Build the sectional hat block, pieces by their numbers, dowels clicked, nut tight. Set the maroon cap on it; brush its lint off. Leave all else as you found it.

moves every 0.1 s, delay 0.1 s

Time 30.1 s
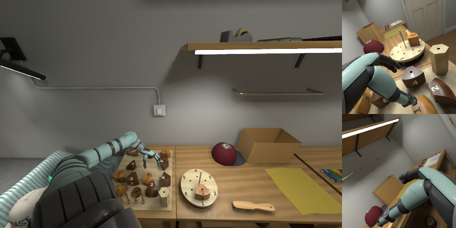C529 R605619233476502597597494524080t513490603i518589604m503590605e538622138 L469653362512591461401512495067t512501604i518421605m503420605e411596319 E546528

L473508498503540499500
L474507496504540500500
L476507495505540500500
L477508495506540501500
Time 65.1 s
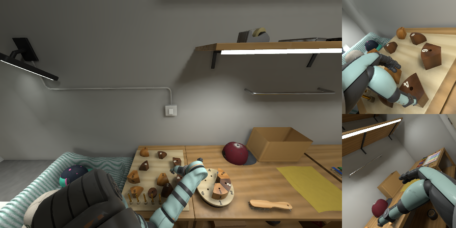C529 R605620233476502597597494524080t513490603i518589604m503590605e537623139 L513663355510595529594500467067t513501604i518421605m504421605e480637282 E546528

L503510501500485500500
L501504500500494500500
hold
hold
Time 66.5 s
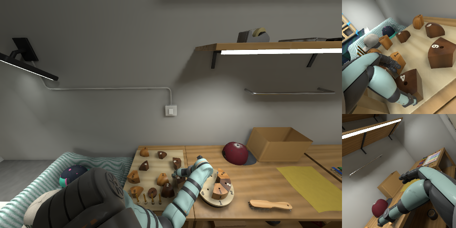C529 R605620233476502597597494524080t513490603i518589604m503590605e537623139 L514669356502596529600501492067t513501604i518421605m504421605e489634284 E546528

L498512500
L499506500
hold
hold
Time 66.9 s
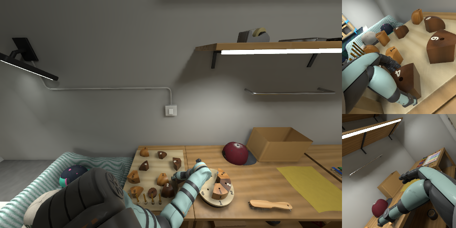C529 R605620233476502597597494524080t513490603i518589604m503590605e537623138 L513675356503596529600500492067t513501604i518421605m504421605e487634285 E546528

Lt500496500i500503500m500503500
Lt500494500i500506500m500505500
Lt500494500m500505500
Lt500494500i500505500m500505500
Lt500494500i500505500m500505500
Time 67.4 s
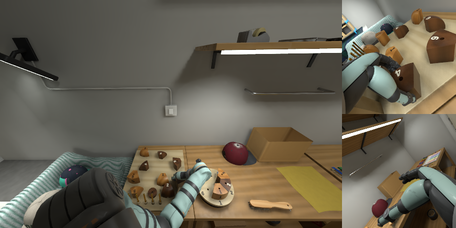C529 R605620233476502597597494524080t513490603i518589604m503590605e537623139 L513675356503596529600500492058t513496604i518426605m504425605e487634285 E546528

Li500505500m500505500
Lt500501500i500501500m500505500
Lt500497500i500502500m499500500
Lt500490500i499506500m500501500
Lt501482499i499509500m500503500
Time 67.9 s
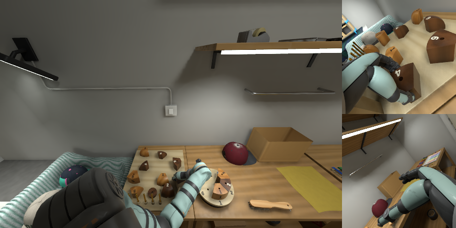C529 R605620233476502597597494524080t513490603i518589604m503590605e537623138 L513675356503596529600500492052t513495604i518429605m504430605e487634285 E546528

Lt501481498i499511499m500505499
Li500512499m500506499
hold
hold
L502487501500503500500
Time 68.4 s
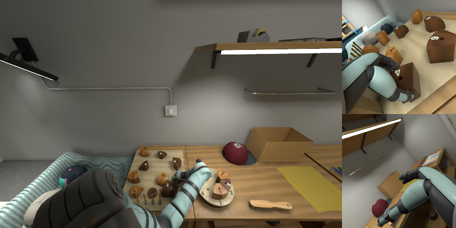C529 R605620233476502597597494524080t513490603i518589604m503590605e537623139 L513675356503596529600500492049t513492604i518430605m503429605e487634285 E546528

L507475501500507500500e498500502
L520468502501518500500e490501511
L531466504500529500500e487501518
L536469505500534500500
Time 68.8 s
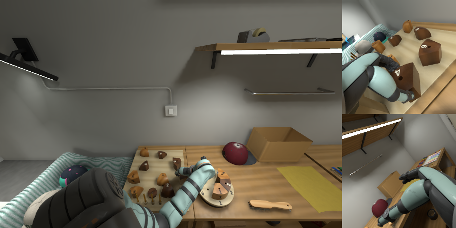C529 R605620233476502597597494525080t513490603i518589604m503590605e537623139 L520664356508595529596500471049t513492604i518430605m503429605e485635287 E546528

L539472505500536500500
L540475505500536500500
L540476506500536499500e490491535
L539477506500537499500e490487539
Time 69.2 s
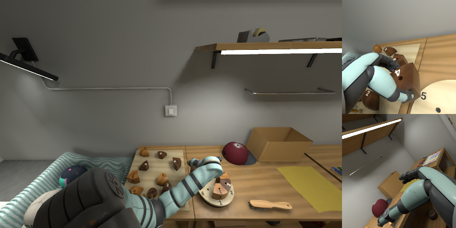C529 R605620233476502597597494525080t513490603i518589604m503590605e537623139 L538652358521596521567501426049t513492604i518430605m503429605e481633297 E546528

L539477506499537499500e493483540
L539479506499536499500e496480540
L537483506500533499500e497478537
L525497505500523499500
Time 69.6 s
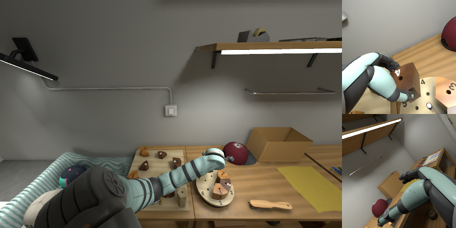C529 R605620233476502597597494524080t513490603i518589604m503590605e537622138 L556644360528596506519500402049t513492604i518430605m503429605e479626314 E546528

L513510503500513499500
L505509501500506499500
hold
hold
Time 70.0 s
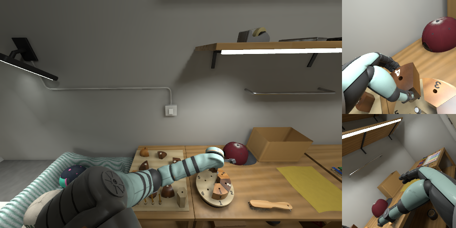C529 R605620233476502597597494524080t513490603i518589604m503590605e537623138 L561647361529596501501501400049t513492604i518430605m503429605e477622321 E546528

hold
L500499500
L500504500
L499512500
L499521499499500499500
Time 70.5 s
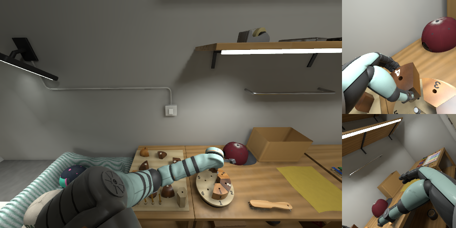C529 R605620233476502597597494524080t513490603i518589604m503590605e537623138 L562648361529596501501501400049t513492604i518430605m503429605e477622321 E546528

L499528498
L499527498
L500520498e498500500
L499511499
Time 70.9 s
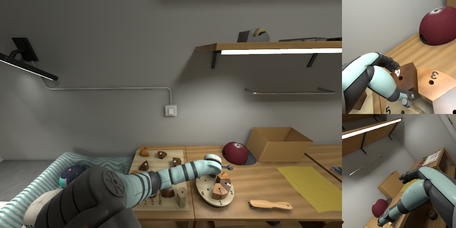C529 R605620233476502597597494524080t513490603i518589604m503590605e537623138 L562660360530595500501500400049t513492604i518430605m503429605e476623319 E546528

L499503500
hold
hold
hold
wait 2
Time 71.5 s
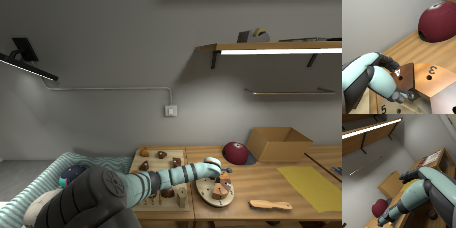C529 R605620233476502597597494524080t513490603i518589604m503590605e537623138 L562663360530595500501500400049t513492604i518430605m503429605e476623319 E546528

L499497499
hold
hold
hold
L499501500501500500500
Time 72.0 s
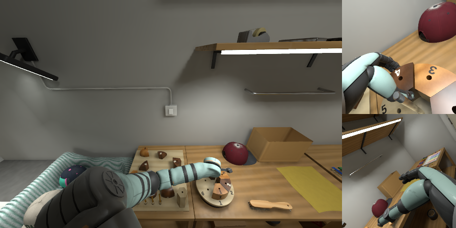C529 R605620233476502597597494524080t513490603i518589604m503590605e537623138 L562663360530595500501500400049t513492604i518430605m503429605e475623319 E546528

L498504500501500501500t500487499i499509499m500505499
Lt500496500i500503500m500502500
Lt500501500i500499500m500499500
Lt500501500m500498500
Lt500501500i500498500m500498500
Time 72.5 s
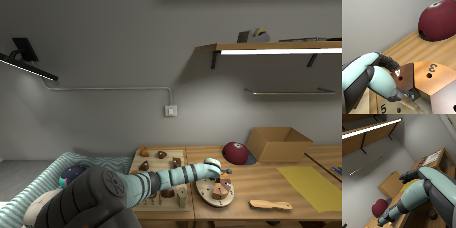C529 R605620233476502597597494524080t513490603i518589604m503590605e537623138 L561664360529596501501500400052t512493604i518429605m503428605e475623319 E546528

Lt500502500i500497500m500497500
Lt500505500i500495500m500496500
Li500496500
Lt500503500i500498500
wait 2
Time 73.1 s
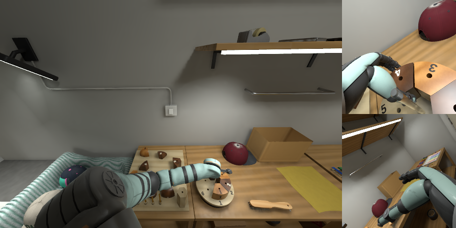C529 R605620233476502597597494524080t513490603i518589604m503590605e537623138 L561664360529596501501500400062t512498605i518424606m503424605e475623319 E546528

hold
L499486500
L499473500
L499464499
L498459499t501503500i500497500m500497500e503497504
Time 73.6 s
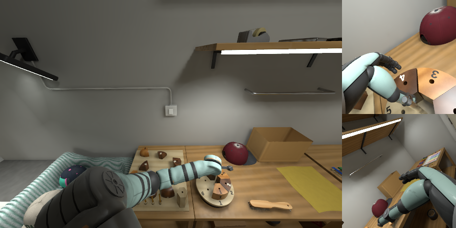C529 R605620233476502597597494525080t513490603i518589604m503590605e537623138 L561657360529596501501500400062t512498605i518424605m503424605e476623319 E546528

L489459500t501504500i500496500m500496500e497497505
L477464500
L459483501
L443502501501500501500
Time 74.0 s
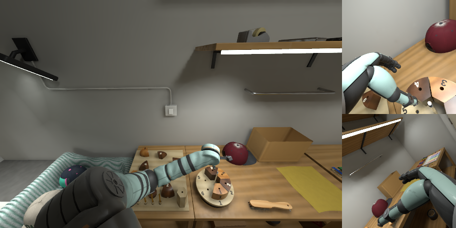C529 R605620233476502597597494525080t513490603i518589604m503590605e537623138 L554641360530595501501501400069t513502604i518420606m503420605e473623321 E546528

L436510501501500502500e439503493
L435512501501500502500e436497492
L435512500502500503500e436492489
L436512500503500503500e437486487
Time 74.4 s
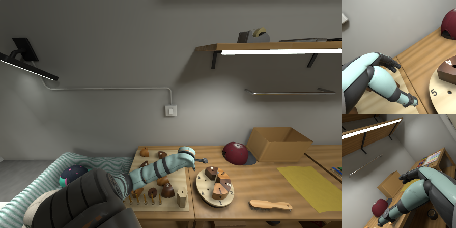C529 R605620233476502597597494525080t513490603i518589604m503590605e537623138 L527645360528596503501503400069t513502604i518420606m503420605e449624317 E546528

L438512500503500504500e439480484
L438512500503500505500e443475482
L438512501504500505500e446471480
L438512502505500505500e451469479
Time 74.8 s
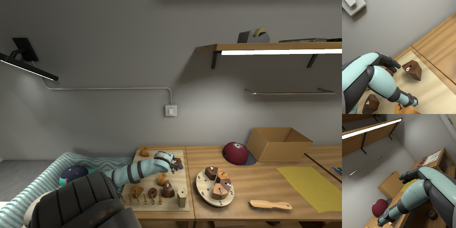C529 R605620233476502597597494525080t513490603i518589604m503590605e537623139 L498651361522597508500508400069t513502604i518420606m503420605e421616310 E546528

L439511505505500506500e457467480
L440511508505500506500
L440512507506500506500
L439512502506501507500
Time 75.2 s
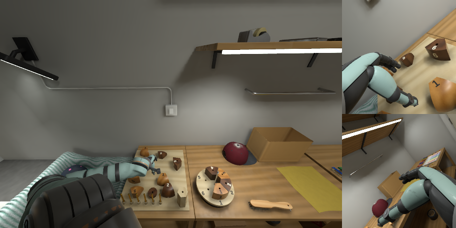C529 R605620233476502597597494525080t513490603i518589604m503590605e538622138 L471656364514598515499516401070t513502604i518420606m503420605e402601301 E546528

L440512497507501508500e479477471
L445512494507500507500e485485470
L459513493506500506500e491496473
L474512494504500504500
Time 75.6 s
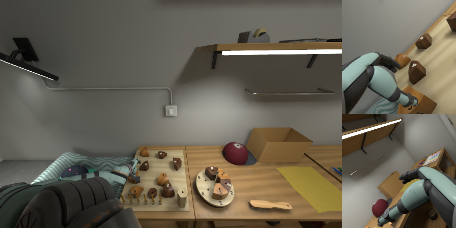C529 R605620233476502597597494524080t513490603i518589604m503590605e538623139 L445663363505597525495525403070t513502604i518420606m503420605e392591289 E546528

L488507497
hold
hold
hold
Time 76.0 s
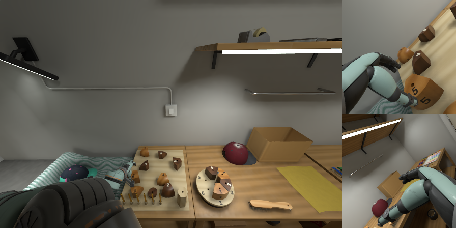C529 R605620233476502597597494525080t513490603i518589604m503590605e538622138 L440665362502596527495527404070t513502604i518420606m503420605e391591283 E546528

hold
hold
L502499501
L503499501
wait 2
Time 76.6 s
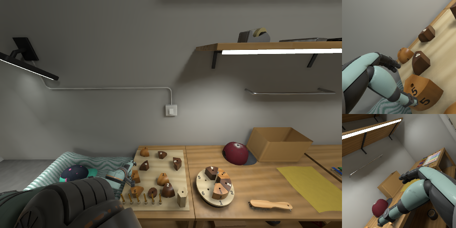C529 R605620233476502597597494524080t513490603i518589604m503590605e538622139 L440665362502596527495527404070t513502604i518420606m503420605e391592284 E546528

hold
L501507501500500501500
L502516502
L502519502
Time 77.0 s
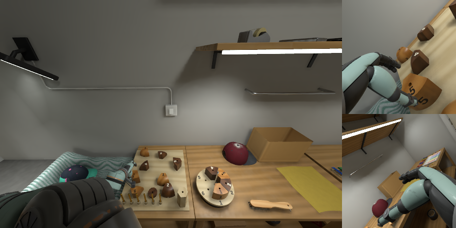C529 R605620233476502597597494524080t513490603i518589604m503590605e538622139 L440668362502596527495527404070t513502604i518420606m503420605e392593284 E546528

L501520500
L501516500
L501511500
hold
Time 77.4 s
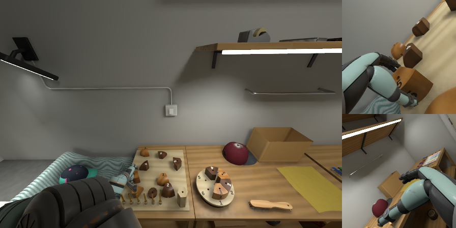C529 R605620233476502597597494524080t513490603i518589604m503590605e538622138 L440676362502596527494527404070t513502604i518420606m503420605e395600282 E546528

L501500500
Lt500497500i500502500m500503500
Lt500495500i500504500m500505500
Lm500505500
Lt499495500i500504500m500505500
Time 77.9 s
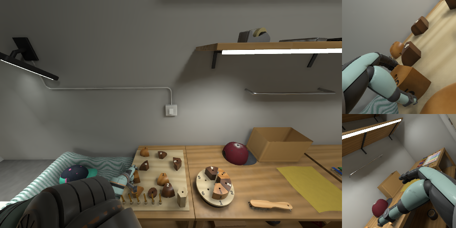C529 R605620233476502597597494524080t513490603i518589604m503590605e538622138 L440677362502596527495527404063t513499605i518422606m503423605e396601282 E546528

Lt499495500i500504500m500505500
Lt500495500i500504500m500505500
Lt500495500i500504500m500502500
Lt500501500i499500500m500499500
Lt500494500i500503500m500502500
Lt500488500i500507500m500505500
Lt501482499i500511500m500507500
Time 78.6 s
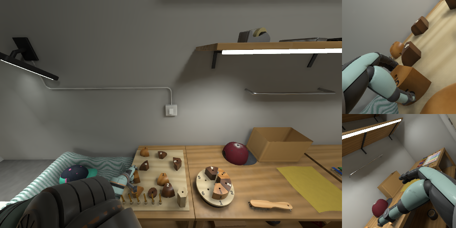C529 R605620233476502597597494524080t513490603i518589604m503590605e538622138 L440677362502596527495527404056t513495605i518426605m503426605e396601282 E546528

Lm500506499
Lt501482498i499510499m500507499
hold
hold
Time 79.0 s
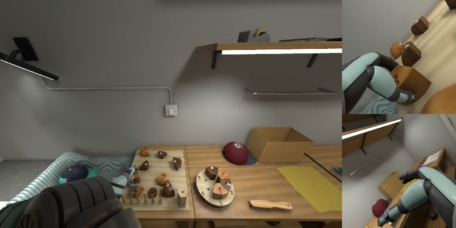C529 R605620233476502597597494524080t513490603i518589604m503590605e538622139 L440677362502596527495527404052t513493605i518428605m503428605e396601282 E546528

hold
hold
L500499501
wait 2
L501487501e495490503
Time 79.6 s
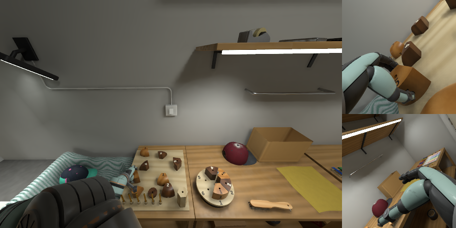C529 R605620233476502597597494524080t513490603i518589604m503590605e538622139 L440677362502596527495527404052t513493605i517428605m503428605e396601282 E546528

L501473501e490480505
L503463501e488473506
L509459501499501500500e489471510
L529466505496502500500e498481526
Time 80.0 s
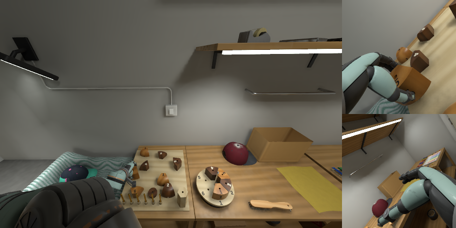C529 R605620233476502597597494524080t513490603i518589604m503590605e538623139 L441665362502596527494527404052t513493605i517428605m503428605e392594284 E546528

L550478508493504500500t499483498i500510500e510495542
L561486507491508500500e518502547
L565490503491512501500e522504546
L564492497493516501500e524504542
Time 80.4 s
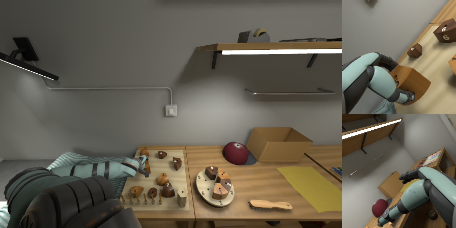C529 R605620233476502597597494524080t513490603i518589604m503590605e538623138 L463656364503599516485516402052t512493604i518429605m503428605e395589300 E546528

L563492492494520500500
L562491487495524499500
L562491484497529499500
L561492487498533497500
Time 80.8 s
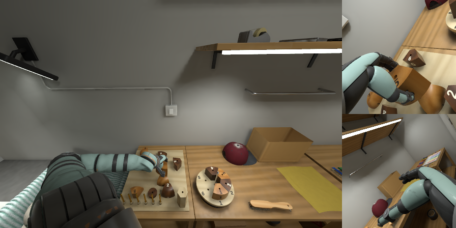C529 R605620233476502597597494524080t513490603i518589604m503590605e537623138 L490654360505600507454508411052t511493604i518429605m503428605e406592317 E546528

L560492493499536495500
L557492495500537494500
L552492496501537494500t502482499
L547492496501537493500
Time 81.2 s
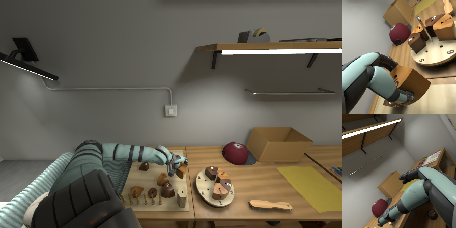C529 R605620233476502597597494524080t513490603i518589604m503590605e537623138 L516651355513599501415511448052t511493604i518429605m503428605e419590330 E546528

L543492497501535493500
L538491500503532494500e537487522
L534491501503529495500e530513509
L533493498502530495500
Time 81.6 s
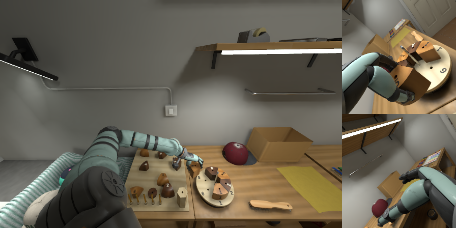C529 R605620233476502597597494524080t513490603i518589604m503590605e537623138 L534648355519598496402519497052t512493605i518429605m503428605e435582343 E546528

L534493497502533494500
L530496497502530494500
L521506497502521496500
L512510498501512498500
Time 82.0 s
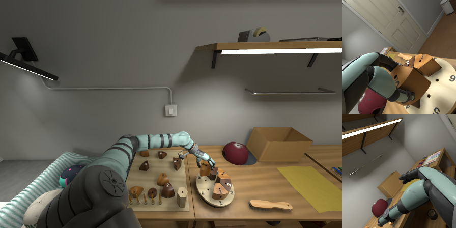C529 R605620233476502597597494524080t513490603i518589604m503590605e537622138 L548647353524596488412526541052t512493605i518429605m503428605e452594343 E546528

L504505499501505500500
L499500499
hold
hold
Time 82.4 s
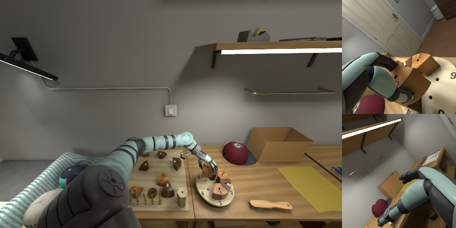C529 R605620233476502597597494525080t513490603i518589604m503590605e537622138 L550650353523596487416526547052t512493605i518429605m503428605e458597342 E546528

hold
L500498499
L499498498
L499498498
hold
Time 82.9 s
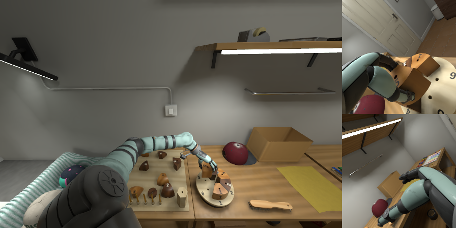C529 R605620233476502597597494524080t513490603i518589604m503590605e537622138 L549650353523596487416526547052t512493605i518429605m503428605e457597342 E546528

hold
L500507499500500501500
L500517499
L500524499500500501500
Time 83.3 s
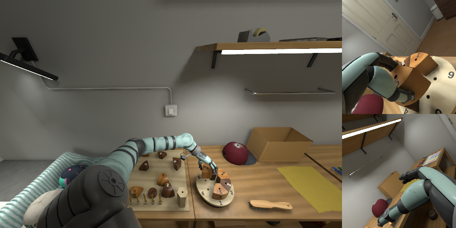C529 R605620233476502597597494524080t513490603i518589604m503590605e537623138 L550653353522597487416526547052t512493605i518429605m503428605e458598342 E546528

L501527499
L501522499
L500514499
L499506499
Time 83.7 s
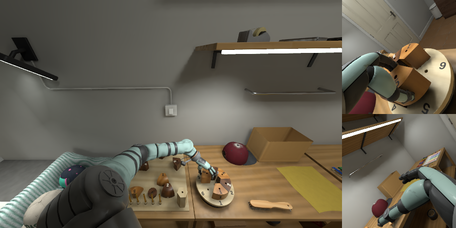C529 R605620233476502597597494524080t513490603i518589604m503590605e537622138 L550664353522597487415525547052t512493605i518429605m503428605e462604339 E546528

hold
hold
L500501500501500500500
L500504500501499500500t501487499i500507500m500505499
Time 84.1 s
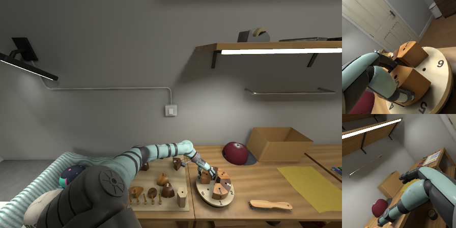C529 R605620233476502597597494525080t513490603i518589604m503590605e537622138 L550665353522597487415525547052t512493605i518429605m503428605e463605338 E546528

L500502500t500496500i500502500m500502500
Lt500501500i500499500m500499500
Lt500501500i500499500m500499500
Lt500501500i500498500m500498500
Lt500502500i500498500m500497500
Lt500504500i500496500m500496500
hold
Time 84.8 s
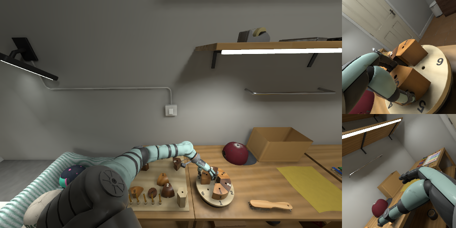C529 R605620233476502597597494524080t513490603i518589604m503590605e537622138 L550667353522597488415525546059t512497605i518425605m503425605e463605338 E546528

Lt500502500i500497500
Lm500499500
Lt501500500
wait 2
L500485499
L500471499e491483511
L499462499
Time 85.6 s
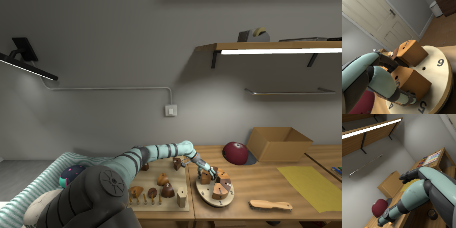C529 R605620233476502597597494524080t513490603i518589604m503590605e537622138 L550664353522597488415525546063t513499605i518422605m503423605e462604339 E546528

L498458501500499500500t500503500i500497500m501497500
L489462508500494500500
L477472516499487499500
L464494526499480499500m500499500
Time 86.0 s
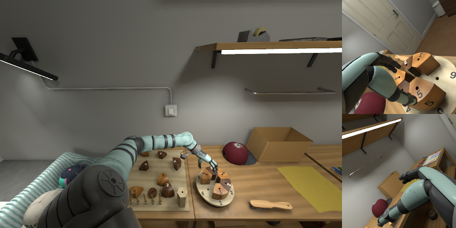C529 R605620233476502597597494525080t513490603i518589604m503590605e537622138 L548648355522597490413524543068t513501605i518420605m504421605e455594344 E546528

L455514534500474499500
L452522537500472499500e462498488
L451524538500471499500e467498487
L452524537501472499500e473501487
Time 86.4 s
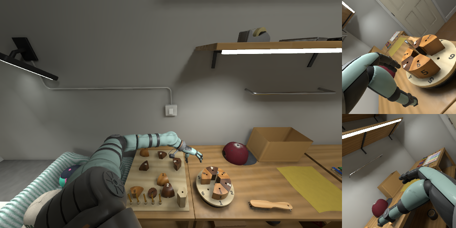C529 R605620233476502597597494525080t513490603i518589604m503590605e537622138 L530651369526597498404526508069t513502605i518420605m504420605e438591340 E546528

L456523535501474499500e479503488
L467522526501479499500
L479519516501486500500
L490510508
